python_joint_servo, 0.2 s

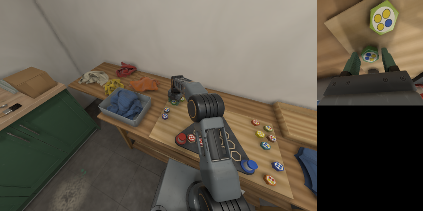R joints -29 51 66 0 64 43, 569 281 37, -1 -1 -100, -23 -97 1, 56. Torso joints 511. Base. Camera 12 195 635, 60 23 -76, 36 -93 0
arm.servo_j([-0.505, 0.892, 1.145, -0.002, 1.114, 0.743])
arm.gripper.move(0.056)
torso.move(0.511)
base.move(0.000, 0.000, 0.000)

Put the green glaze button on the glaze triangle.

arm.servo_j([-0.504, 0.896, 1.148, -0.002, 1.106, 0.741])
arm.gripper.move(0.032)
